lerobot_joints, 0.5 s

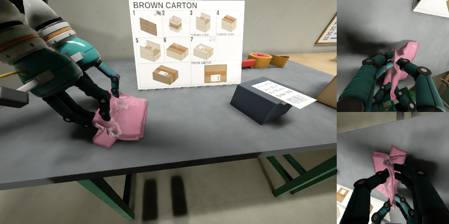R joints 106 -8 -98 48 100 -91 -13, 407 119 48, 0 -38 -93, 2 93 -38, 0, tips 0 -11 143, 12 6 145, -12 7 146. L joints 89 55 -92 89 108 -51 133, 505 118 48, 0 -37 -93, -2 -93 37, 0, tips 0 12 144, 12 -2 147, -12 -3 146. Torso joints 474. Base. Head -7 40. Camera 192 -11 235, 76 -9 -65, -12 -99 0
{"right_j1.pos": 105.9, "right_j2.pos": -8.1, "right_j3.pos": -98.0, "right_j4.pos": 48.0, "right_j5.pos": 100.0, "right_j6.pos": -90.9, "right_j7.pos": -13.2, "right_grip.pos": 0, "right_thumb_x.pos": 0.0, "right_thumb_y.pos": -10.9, "right_thumb_z.pos": 142.7, "right_index_x.pos": 11.5, "right_index_y.pos": 5.8, "right_index_z.pos": 144.8, "right_middle_x.pos": -11.5, "right_middle_y.pos": 6.8, "right_middle_z.pos": 145.6, "left_j1.pos": 88.9, "left_j2.pos": 54.7, "left_j3.pos": -92.0, "left_j4.pos": 88.8, "left_j5.pos": 108.4, "left_j6.pos": -51.4, "left_j7.pos": 132.7, "left_grip.pos": 0, "left_thumb_x.pos": 0.0, "left_thumb_y.pos": 11.9, "left_thumb_z.pos": 144.3, "left_index_x.pos": 11.5, "left_index_y.pos": -2.1, "left_index_z.pos": 147.0, "left_middle_x.pos": -11.5, "left_middle_y.pos": -3.2, "left_middle_z.pos": 146.2, "t1.pos": 474.2, "forward.pos": 0.0, "left.pos": 0.0, "turn_left.pos": 0.0, "pan.pos": -7.1, "tilt.pos": 40.4}

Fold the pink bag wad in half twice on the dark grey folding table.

{"right_j1.pos": 110.3, "right_j2.pos": -11.6, "right_j3.pos": -98.1, "right_j4.pos": 41.5, "right_j5.pos": 101.7, "right_j6.pos": -102.4, "right_j7.pos": -16.7, "right_grip.pos": 0, "right_thumb_x.pos": 0.0, "right_thumb_y.pos": 8.3, "right_thumb_z.pos": 132.5, "right_index_x.pos": 11.5, "right_index_y.pos": -9.6, "right_index_z.pos": 137.0, "right_middle_x.pos": -11.5, "right_middle_y.pos": -10.3, "right_middle_z.pos": 136.5, "left_j1.pos": 88.2, "left_j2.pos": 59.1, "left_j3.pos": -87.1, "left_j4.pos": 90.8, "left_j5.pos": 117.9, "left_j6.pos": -50.1, "left_j7.pos": 126.1, "left_grip.pos": 0, "left_thumb_x.pos": 0.0, "left_thumb_y.pos": -11.5, "left_thumb_z.pos": 131.5, "left_index_x.pos": 11.5, "left_index_y.pos": 18.8, "left_index_z.pos": 135.4, "left_middle_x.pos": -11.5, "left_middle_y.pos": 15.3, "left_middle_z.pos": 135.8, "t1.pos": 474.1, "forward.pos": 0.0, "left.pos": 0.0, "turn_left.pos": 0.0, "pan.pos": -7.0, "tilt.pos": 40.3}
